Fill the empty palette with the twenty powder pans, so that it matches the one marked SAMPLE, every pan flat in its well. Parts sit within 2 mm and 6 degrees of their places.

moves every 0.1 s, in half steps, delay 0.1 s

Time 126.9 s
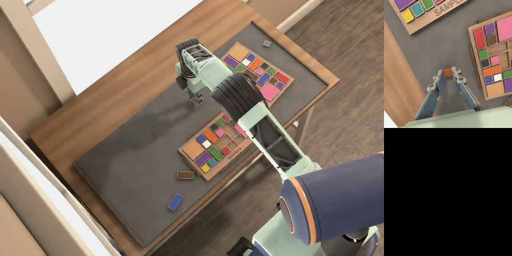C564 R477872454500600501560501420023e507752387

R565494436498496498500
R564498434500496498500
R566500434500496498500
R568502433498496498500
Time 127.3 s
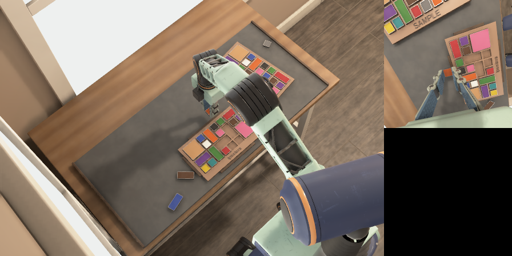C564 R491870440500600501563501422023e516741379

R567504436498496500500
R565508436500496500500
R558512442500496498500
R546516454
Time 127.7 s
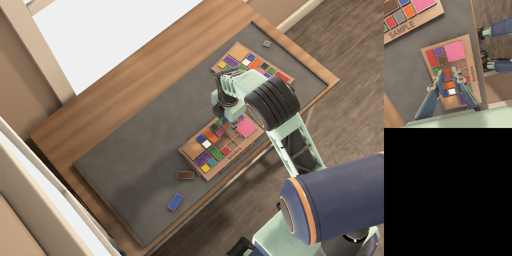C564 R505871426500600501565501424023e525733372

R529516472498498498500
R514512487
hold
R500502500
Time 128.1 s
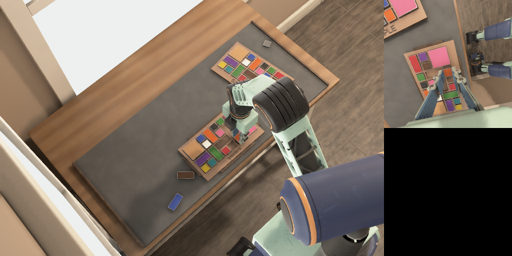C564 R512874419500600500566500425023e528732371

hold
hold
R500508500
R500514500
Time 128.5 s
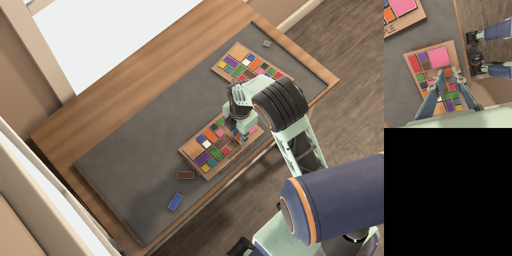C564 R512875419500600500566500425023e528732371

R500514500
R500508500
R500504500
hold
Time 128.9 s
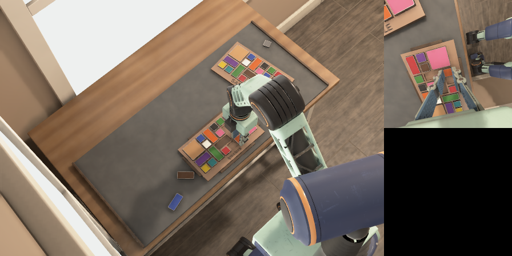C564 R512877419501600500566500425023e526733373

hold
R500500500500500500510
R500500500500500500509
hold
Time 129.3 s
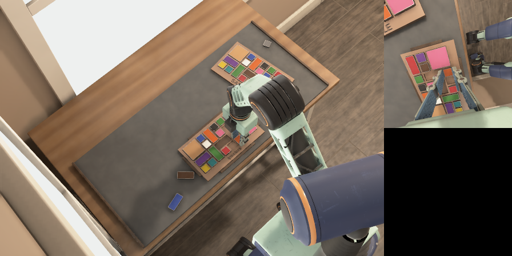C564 R512877419501600500566500425031e526733373

hold
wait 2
R500494500
R503486504
R508480521500498500500
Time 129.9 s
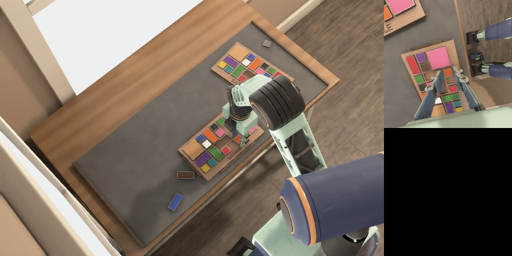C564 R513876419501600500566500425033e527733373

R513478544500494500500
R521482573500490500500
R529490592500488500500
R531496602500488500500
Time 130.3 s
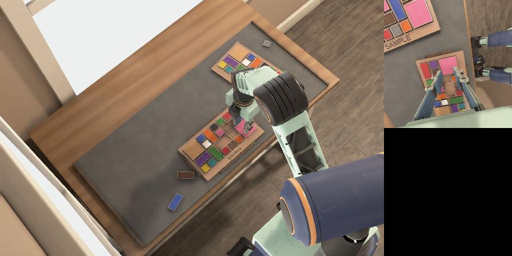C564 R516872431500600500570500429033e529733375

R531500606500488500500
R531500606502488500500
R531500606502488500500
R531500604502488500500
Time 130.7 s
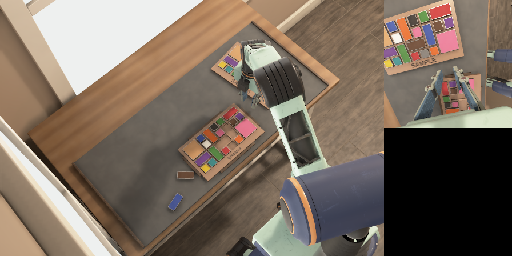C564 R523872454501600499577499436033e529740389

R533500604502488500500
R533500604502488502500
R531500606502488502500
R531500606502488500500
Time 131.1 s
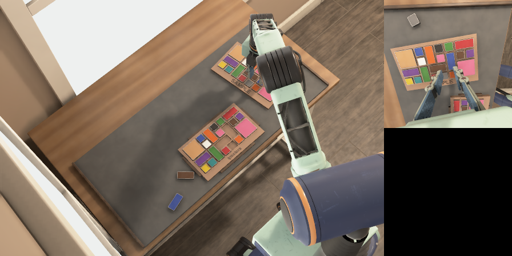C564 R531872476500600499582499443033e531749403

R531500604502488500500
R533500606502488500500
R533502604502488502500
R529506592502490502500
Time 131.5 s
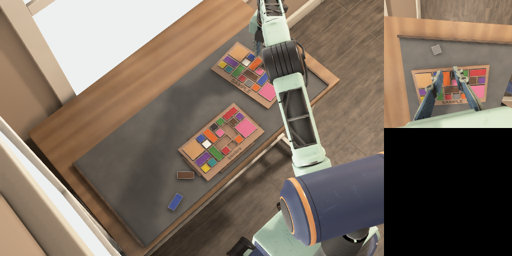C564 R538872499501600499587499451033e536764417

R524510577502492500500
R514510548504494499500
R505506524504496501500
R500500508
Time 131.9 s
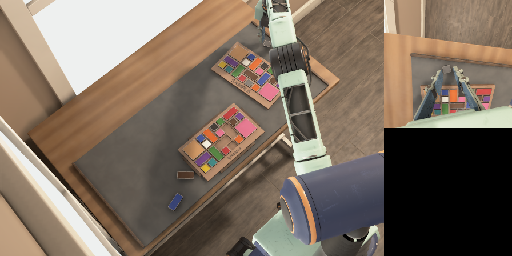C564 R542875513501600499590499456033e542781428

hold
hold
hold
hold
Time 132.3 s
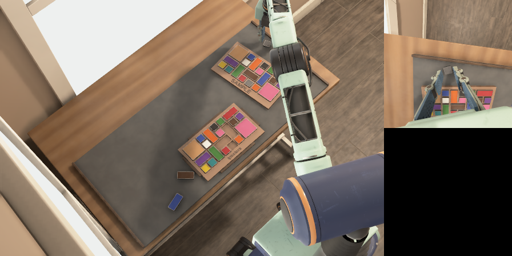C564 R542874513500600500590500456033e543782428

hold
R500512500
R500524500
R500524500
R500516500
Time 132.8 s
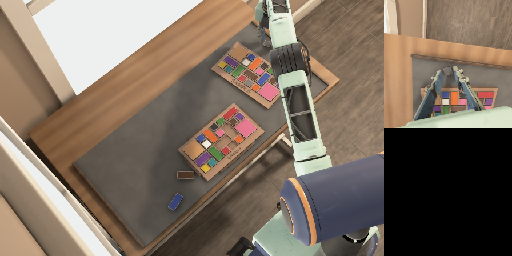C564 R542877513500600500590500456033e543782428

R500508500
hold
hold
hold
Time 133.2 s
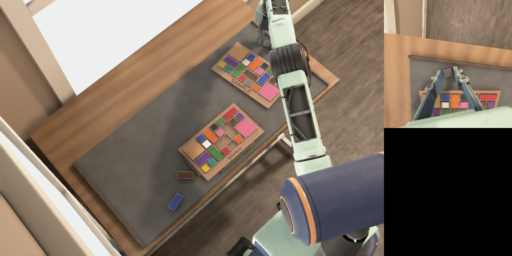C564 R542879513500600500590500456033e543783429

R500500500500500500487
hold
hold
hold
hold
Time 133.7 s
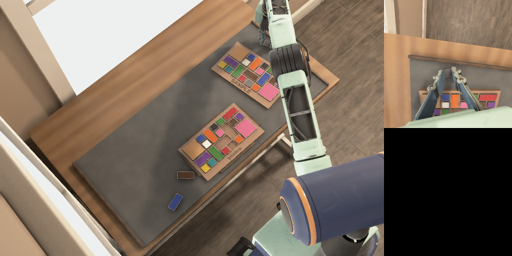C564 R542879513500600500590500456024e542783428

R500500500500500500494
hold
hold
R500488500
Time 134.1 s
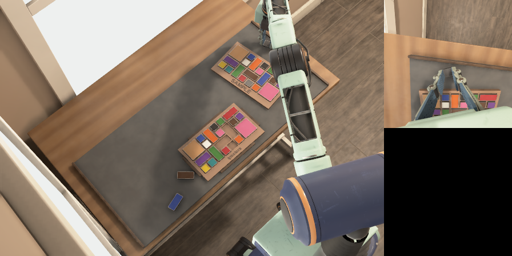C564 R542879513500600500590500456023e543783429

R499476496
R492466479500502500500
R485464458500506498500
R476470433500508498500
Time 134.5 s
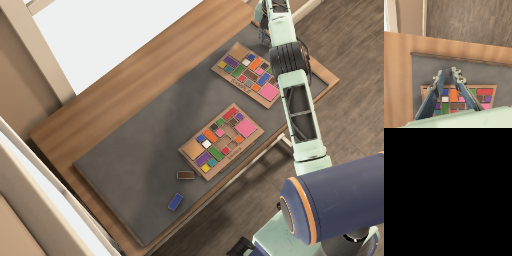C564 R541874510500600500589500455023e542779427

R468484413498510500500
R466494403498510500500
R466498403498510500500
R466500401498510498500
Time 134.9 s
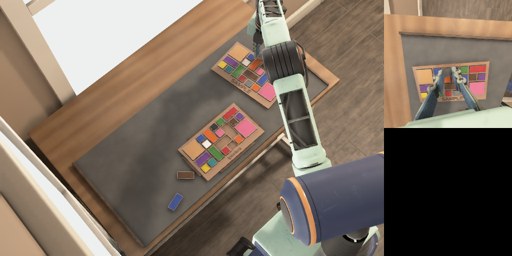C564 R534871491500600501586500449023e536760415

R466502401496512499500
R466502403498512500500
R468500402498510500500
R468500400498510500500
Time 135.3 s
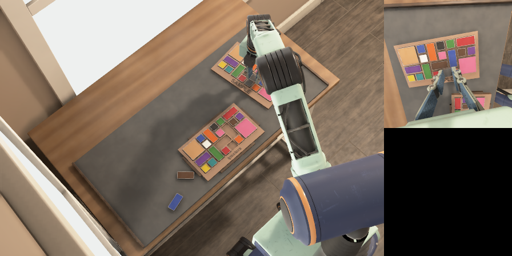C564 R527871470500600501581500442023e531748401

R466500403498510498500
R466500403498510498500
R466500401498512500500
R466500401498512500500
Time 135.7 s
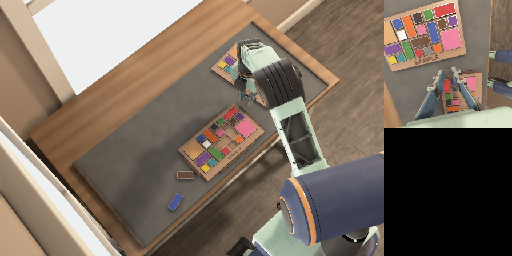C564 R519871448501600501576500435023e529739388

R466502403498510500500
R466504401498510500500
R467506405498510500500
R471512414498510500500
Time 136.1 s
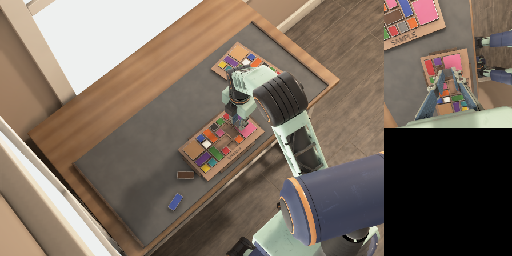C564 R512871427500600501571500429023e528733375

R476516429498510500500
R485516456
R494512481498502500500
hold
